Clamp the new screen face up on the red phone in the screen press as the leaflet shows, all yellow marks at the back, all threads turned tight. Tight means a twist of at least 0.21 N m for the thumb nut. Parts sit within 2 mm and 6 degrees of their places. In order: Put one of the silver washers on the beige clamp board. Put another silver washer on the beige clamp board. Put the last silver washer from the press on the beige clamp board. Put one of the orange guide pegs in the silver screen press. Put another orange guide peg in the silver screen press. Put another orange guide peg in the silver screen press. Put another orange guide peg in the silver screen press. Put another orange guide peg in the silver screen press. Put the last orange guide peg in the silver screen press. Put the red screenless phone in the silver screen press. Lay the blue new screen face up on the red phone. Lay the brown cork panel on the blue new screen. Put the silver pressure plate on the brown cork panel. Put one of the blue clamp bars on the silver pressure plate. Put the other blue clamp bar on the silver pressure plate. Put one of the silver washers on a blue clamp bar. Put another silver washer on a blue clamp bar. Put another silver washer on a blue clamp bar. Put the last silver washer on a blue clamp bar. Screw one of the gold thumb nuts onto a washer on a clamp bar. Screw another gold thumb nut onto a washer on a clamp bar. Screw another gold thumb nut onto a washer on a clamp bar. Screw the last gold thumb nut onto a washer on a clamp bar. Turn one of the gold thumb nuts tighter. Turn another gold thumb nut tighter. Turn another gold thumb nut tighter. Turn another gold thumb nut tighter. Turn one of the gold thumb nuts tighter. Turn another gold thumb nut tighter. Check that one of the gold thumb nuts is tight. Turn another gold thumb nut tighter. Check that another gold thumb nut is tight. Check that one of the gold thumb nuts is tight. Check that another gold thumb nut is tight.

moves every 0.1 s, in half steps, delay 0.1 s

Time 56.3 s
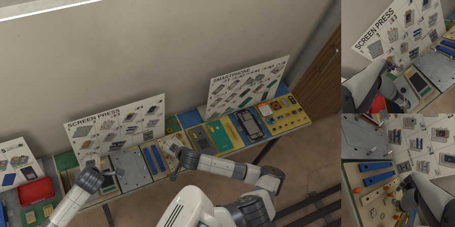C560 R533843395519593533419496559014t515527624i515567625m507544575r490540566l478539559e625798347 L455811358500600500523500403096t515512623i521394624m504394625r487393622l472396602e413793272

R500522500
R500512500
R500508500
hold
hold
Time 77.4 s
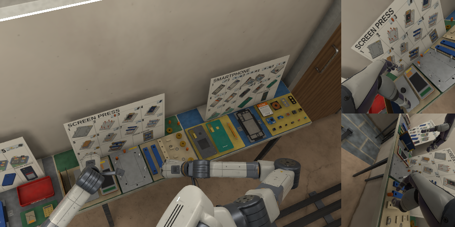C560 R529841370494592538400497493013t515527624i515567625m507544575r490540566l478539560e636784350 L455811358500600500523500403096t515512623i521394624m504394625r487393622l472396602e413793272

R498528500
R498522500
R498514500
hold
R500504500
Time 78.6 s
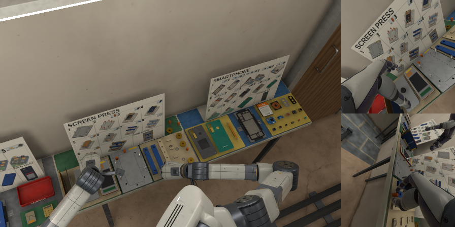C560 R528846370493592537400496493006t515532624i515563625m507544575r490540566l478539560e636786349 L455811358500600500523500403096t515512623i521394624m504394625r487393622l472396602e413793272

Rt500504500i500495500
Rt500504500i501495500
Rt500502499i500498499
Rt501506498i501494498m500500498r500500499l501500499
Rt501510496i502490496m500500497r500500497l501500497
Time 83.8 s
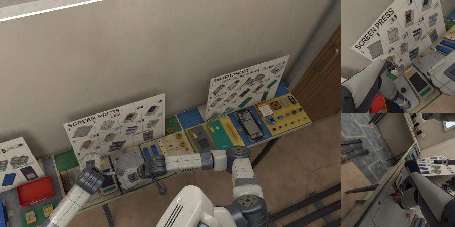C560 R483844358477593530415496448001t516536624i516558625m507545562r490543556l478542551e594794366 L455811358500600500523500403096t515512623i521394624m504394625r487393622l472396602e413794272

hold
hold
R500504500
R500508500
R500510500
R500508500
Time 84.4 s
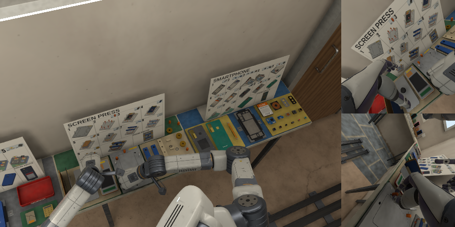C560 R483845358477593530415496448001t516536624i516558625m507545562r490543556l478542551e594794366 L455811358500600500523500403096t515512623i521394624m504394625r487393622l472396602e413794272

hold
hold
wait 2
R500502500
R500504500
R500508500
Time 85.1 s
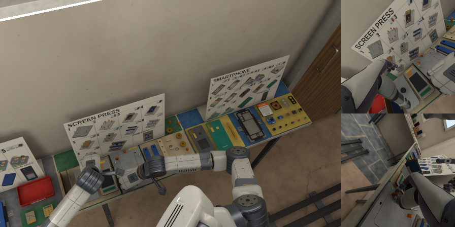C560 R483846358477593530415496448001t516536624i516558625m507545562r490543556l478542551e594795366 L455811358500600500523500403096t515512623i521394624m504394625r487393622l472396602e413794272

R500508500
hold
hold
hold
R500502500t501506498i500495498
Rt500501500i500499500
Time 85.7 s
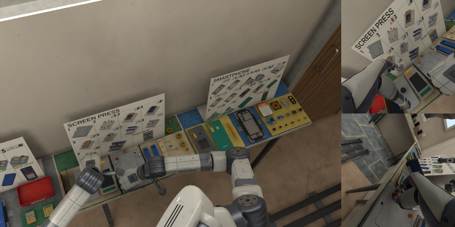C560 R483847358477593530415496448001t516536624i516558625m507545562r490543556l478542551e594795365 L455811358500600500523500403096t515512623i521394624m504394625r487393622l472396602e413794272

Rt500498500i500502500
Rt500496500i500504500
Rt500496500i500504500
hold
Rt501497500i500501500
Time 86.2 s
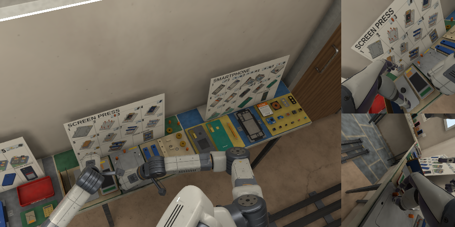C560 R483847358477593530415496448008t515531624i516563625m507545562r490543556l478542551e594795365 L455811358500600500523500403096t515512623i521394624m504394625r487393622l472396602e413794272

hold
Rt501498500
hold
Rt500498500
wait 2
R500488500t500496500i499503500m500499505r500499502l501498502
R500474500t500496500i499504500m500499504r500498506l501497503
R500446500t499498500m500499507r500499504l500499504
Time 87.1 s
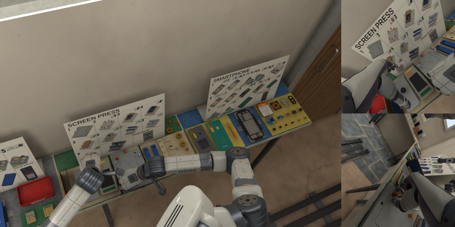C560 R483845358477593530415496448014t516526624i515565625m507544566r490541559l479540553e594794366 L455811358500600500523500403096t515512623i521394624m504394625r487393622l472396602e413794272

R505432507m500500503l500499503
R529434531500504500500t500501500r500500502
R557456560500506498500m499500502l501500502
R577484577500508500500r500500502l501500502
R581500586500510500500r500500502
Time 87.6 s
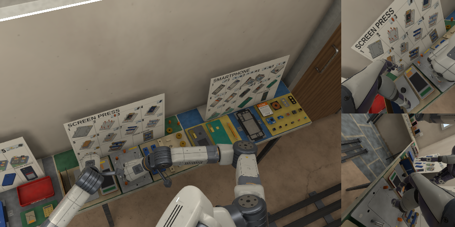C560 R491833367478593531413496451014t515526624i515567625m506544570r490541563l479539557e603786369 L455811358500600500523500403096t515512623i521394624m504394625r487393622l472396602e413794272

R583512586498510500500m500500502r500500502l500500502
R585512589498510500500m500500502r500500502
R585512589500510500500m500500502l500500502
R583512588500510500500m500500502r500499501
R583514586500510498500m500500502r500499501
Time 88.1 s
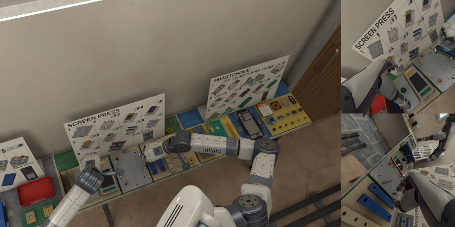C560 R511836389481593532409496458014t515527624i515567625m506543573r490541565l478539560e620778367 L455811358500600500523500403096t515512623i521394624m504394625r487393622l472396602e413794272

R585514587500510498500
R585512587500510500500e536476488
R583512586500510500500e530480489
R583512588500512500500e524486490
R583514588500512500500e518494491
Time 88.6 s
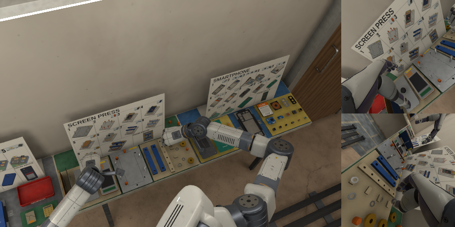C560 R532839410484593533406496466014t515527624i515567625m506543574r490540566l478539560e628773364 L455811358500600500523500403096t515512623i521394624m504394625r487393622l472396602e413793272

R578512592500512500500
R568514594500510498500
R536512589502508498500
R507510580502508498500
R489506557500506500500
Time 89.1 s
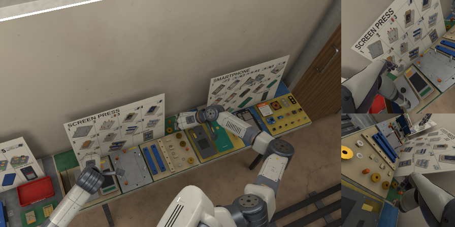C560 R544842431487593535404496474014t515526624i515567625m506543574r490540566l478539560e625775365 L456811358500600500523500403096t515512623i521394624m504394625r487393622l472396602e413794272

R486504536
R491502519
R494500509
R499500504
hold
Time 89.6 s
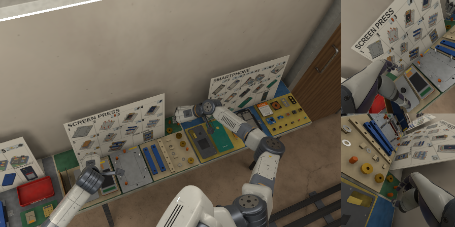C560 R542842437487593535403496475014t515527624i515567625m506543574r490540566l478539560e620777368 L456811358500600500523500403096t515512623i521394624m504394625r487393622l472396602e413794272

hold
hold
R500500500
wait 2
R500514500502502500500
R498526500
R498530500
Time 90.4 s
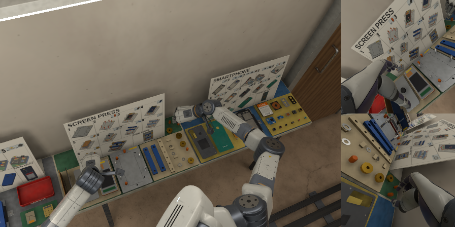C560 R542845437488593536403496476014t515527624i515567625m506543574r490540566l478539560e620778367 L455811358500600500523500403096t515512623i521394624m504394625r487393622l472396602e413794272

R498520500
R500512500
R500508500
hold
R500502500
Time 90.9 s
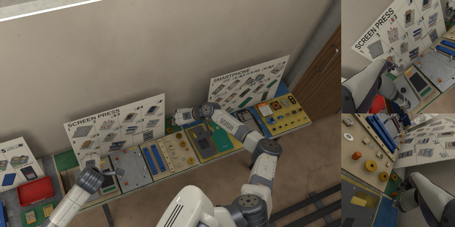C560 R542848437487593536403496476014t515527624i515567625m506543574r490540566l478539560e618780367 L455811358500600500523500403096t515512623i521394624m504394625r487393622l472396602e413794272

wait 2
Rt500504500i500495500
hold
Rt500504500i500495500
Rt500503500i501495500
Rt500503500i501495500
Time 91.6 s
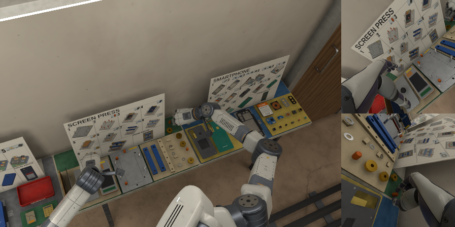C560 R542848437487593536403496476006t515531624i516561626m506543574r490540566l478539560e618780367 L455811358500600500523500403096t515512623i521394624m504394625r487393622l472396602e413794272

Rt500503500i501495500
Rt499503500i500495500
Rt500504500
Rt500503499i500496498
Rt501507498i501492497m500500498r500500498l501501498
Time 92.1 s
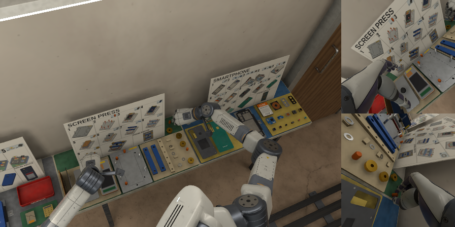C560 R542848437487593536403496476002t515533625i516557626m506543574r490540566l478539560e618780367 L455811358500600500523500403096t515512623i521394624m504394625r487393622l472396602e413794272

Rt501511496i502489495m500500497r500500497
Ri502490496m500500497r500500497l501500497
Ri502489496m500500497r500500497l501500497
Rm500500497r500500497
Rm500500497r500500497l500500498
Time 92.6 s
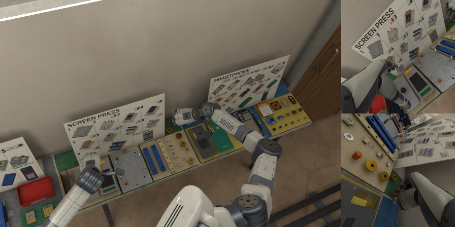C560 R542848437487593536403496476001t515534624i516556625m506544570r490540561l479540556e618780367 L455811358500600500523500403096t515512623i521394624m504394625r487393622l472396602e413794272

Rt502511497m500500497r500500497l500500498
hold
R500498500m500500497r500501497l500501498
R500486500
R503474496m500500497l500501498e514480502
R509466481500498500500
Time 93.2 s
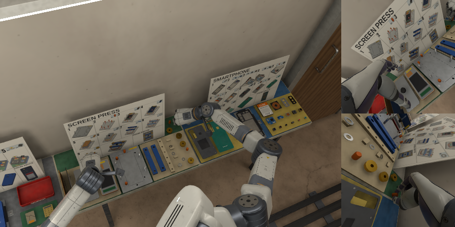C560 R542846437487593536403496476001t515534624i516556625m506544565r490541557l478541552e619778367 L455811358500600500523500403096t515512623i521394624m504394625r487393622l472396602e413793272

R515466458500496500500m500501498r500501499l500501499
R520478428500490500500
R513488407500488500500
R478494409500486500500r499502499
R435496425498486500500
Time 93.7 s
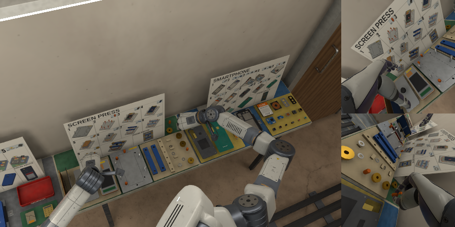C560 R545841422486592535405496470001t515534624i516556625m506545563r490542556l478542551e631773362 L456811358500600500523500403096t515512623i521394624m504394625r487393622l472396602e413793272

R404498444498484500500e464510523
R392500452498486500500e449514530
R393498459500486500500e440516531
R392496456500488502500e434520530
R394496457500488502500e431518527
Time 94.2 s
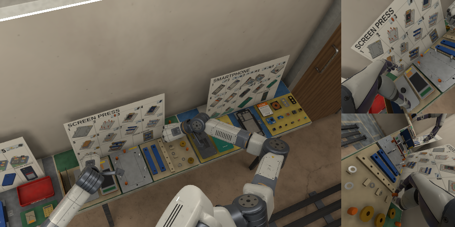C560 R522840409482593533409496459001t515534624i516556625m506545563r489543556l478542551e619777368 L455811358500600500523500403096t515512623i521394624m504394625r487393622l472396602e413793272

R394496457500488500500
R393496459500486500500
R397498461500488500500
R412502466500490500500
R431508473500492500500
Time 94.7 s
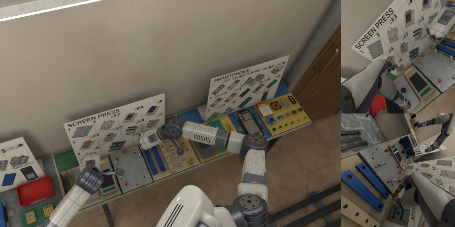C560 R497840399478593531413496450001t515534624i516556625m506545563r489543556l478542551e601781373 L455811358500600500523500403096t515512623i521394624m504394625r487393622l472396602e413793272

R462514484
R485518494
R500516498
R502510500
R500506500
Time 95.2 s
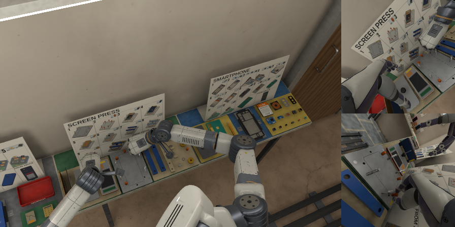C560 R490843396478593530415496448001t515534624i516556625m506545563r489543556l478542551e596783373 L455811358500600500523500403096t515512623i521394624m504394625r487393622l472396602e413793272

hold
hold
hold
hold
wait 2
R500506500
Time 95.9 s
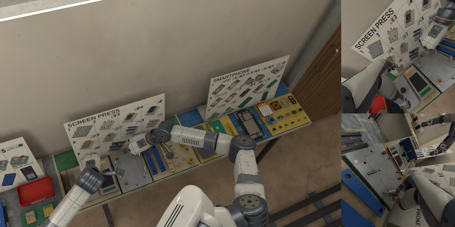C560 R490843396477593530415496448001t515534624i516556625m506545563r489543556l478542551e596784373 L455811358500600500523500403096t515512623i521394624m504394625r487393622l472396602e413793272

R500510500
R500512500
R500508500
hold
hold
